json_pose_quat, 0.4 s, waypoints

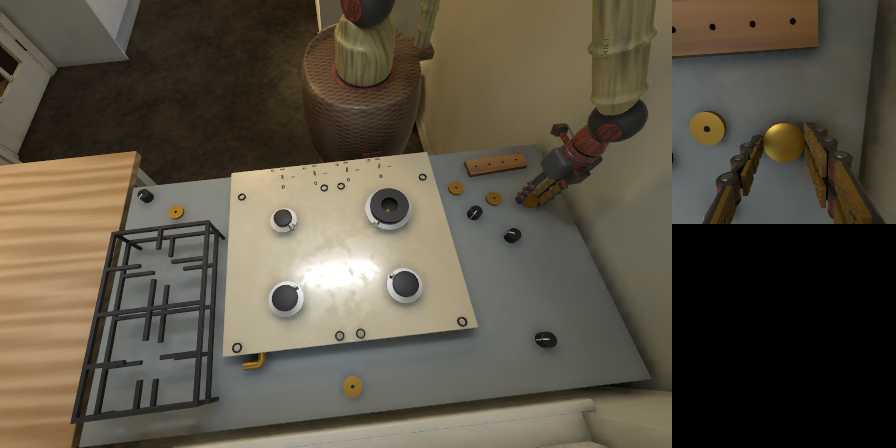R 467 376 28, 0 0 -100, 4 100 0, 47. Base. Camera 781 -193 747, -42 5 -91, 18 98 -4
{"arm": {"position": [0.467, 0.376, 0.028], "rotation": [0.001, -0.018, -1.000, 0.002], "gripper": 0.047}, "base": [0.000, 0.000, 0.000]}

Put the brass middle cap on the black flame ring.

{"arm": {"position": [0.467, 0.365, 0.048], "rotation": [0.000, -0.018, -1.000, 0.002], "gripper": 0.038}}
